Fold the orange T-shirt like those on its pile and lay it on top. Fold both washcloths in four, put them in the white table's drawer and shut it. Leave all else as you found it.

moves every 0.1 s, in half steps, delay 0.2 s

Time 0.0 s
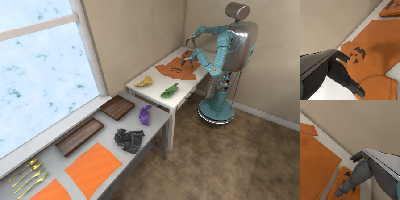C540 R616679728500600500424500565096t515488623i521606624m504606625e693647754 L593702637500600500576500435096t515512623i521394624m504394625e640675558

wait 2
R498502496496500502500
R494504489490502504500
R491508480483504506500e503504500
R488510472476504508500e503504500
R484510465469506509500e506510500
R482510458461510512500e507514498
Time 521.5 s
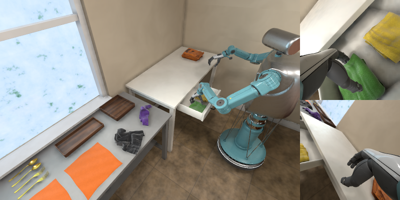C540 R659696632476597505405475519044t515518625i521576625m504577625e761680622 L605746536527594480575466443080t515501625i521406625m504406625e624685460

L488502510503500503500
L490502507503500503500
L492498506503500503500t501498500i500501500m500502500
L494492503503500506500t501496501i500504501
L496486502503500506500t500499500i500503500
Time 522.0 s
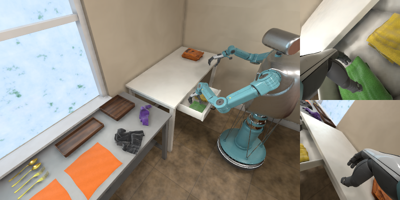C540 R659696632476597505405475518044t515518625i521576625m504577625e761680622 L601746539524595482576470443080t515501625i521406625m504406625e624686462

L497476500504500504500t500496500i500504500m500502500
L497470500504500504500t500487500i500509500m500505500
L499468499504500507500t500498500i500501500m500503500
L499472499504500507500t500495500i500506500m500504500
L501478496504500507500t501486499i500510500m500507500
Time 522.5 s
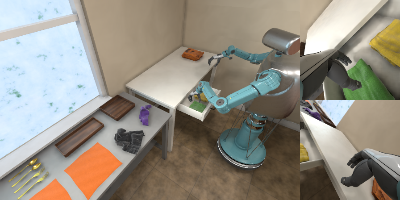C540 R659696632476597505405475518044t515518625i521576625m504577625e761680622 L600741539520597485577475442064t515491625i521414626m504410625e623685460

L503484494504500507500t500499499i500502500m500504500
L504488490506500508500t500496500i500503500m500504500
L510488487507500510500t499504500i500498500m500502500
L511488483507500510500t500502500i500499500m500502500
L512488484507500510500t500500499i500501500m500503500e501494467
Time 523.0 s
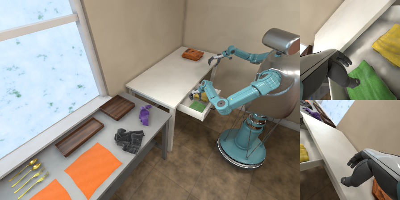C540 R659696632476597505405475518044t515518625i521576625m504577625e761680622 L600735538512599490579484441053t515486625i521420626m504416625e623684456

L512490481507500510500t500497500i500503500m500501500
L512490481507500510500t501489499i500508499m500503499
L514492483506500508500t500497500i500503500m500504500
L514494483507500507500t500491499i500506499m500505499
L512494484506500506500t499500500i500501500m500501500
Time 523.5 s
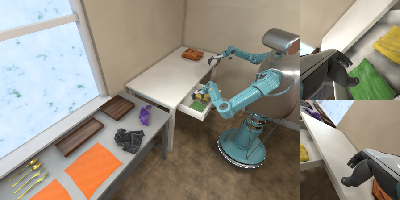C540 R659696632476597505405475518044t515518625i521576625m504577625e761680623 L603732533503600497580496440044t516481624i521424625m504420625e623683447

L511494488503500506500t500498500i500503500m500504500
L508496491503500506500m500504501
L506498494
Lt500496500i500502500m500501500
Lt501488498i500508499m500503499
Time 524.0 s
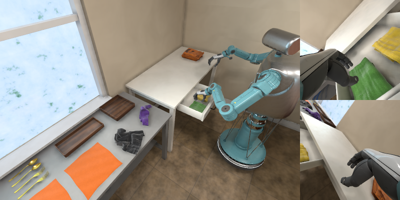C540 R659696632476597505405475518044t515518625i521576625m504577625e761680623 L606731530497600502580503440037t515478624i521428625m504426625e625683441

Lt500499500i500501500m500502500
Lt500504500i500498500m500501500
L500502500t499507501
L500510497
L501518496
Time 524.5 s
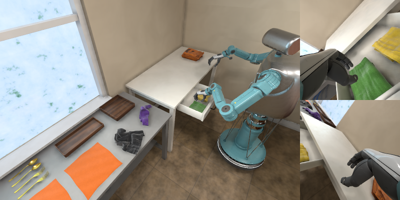C540 R659696632476597505405475518044t515518625i521576625m504577625e761680623 L606731530498600502580503440032t515476624i521429625m504428625e625682440

L503530494499500499500
L504540493
L504548493500500497500
L504552493
L503546494499500499500
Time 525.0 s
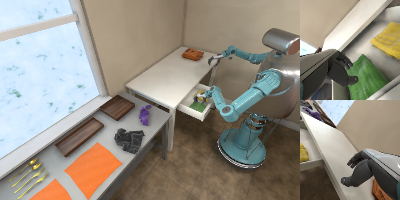C540 R659696632476597505405475518044t515518625i521576625m504577625e761680622 L607738528499600501580502440035t515478624i521428625m504428625e627684440

L501542496
L500536497
L501530499e503506506
L500522500
L499516501
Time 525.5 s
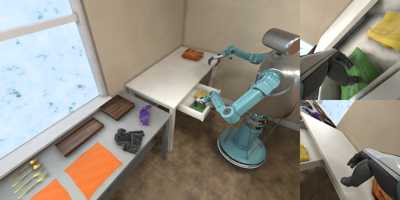C540 R659696632476597505405475518044t515518625i521576625m504577625e761680623 L607750527500600500580500440035t515478624i521428625m504428625e630688440

L497510503
L492504506
L486502509i500499501
L482502513m500499501
L476504516
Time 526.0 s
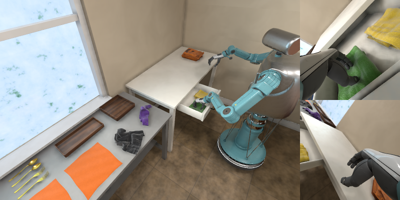C540 R659696632476597505405475518044t515518625i521576625m504577625e761680623 L606752528499600500580501440035t515479624i521429625m504429625e630689441

L472502520t501499500m500498501
L467502523
L465504525t501498501i500498500
L465502525
L467502523
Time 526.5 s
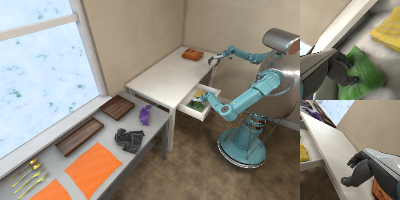C540 R659696632476597505405475519044t515518625i521576625m504577625e761680623 L599752533500600500580500440035t515479624i521429626m504429625e629689446

L469504521t500498500i501498500m500497501
L474502519
L481502515t500499499
L485502510i500498500
L490500504
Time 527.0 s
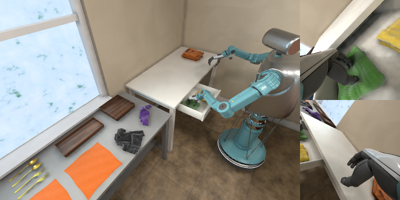C540 R659696632476597505405475518044t515518625i521576625m504577625e761680623 L592752539500600500580500440035t515478625i522428625m504428625e627689453

L496496502
L497488500t499500500
L500476500t499501500i500498501m500498500
L503466497503500503500i500499501e490486488
L506462497503500506500t500502500m500500499
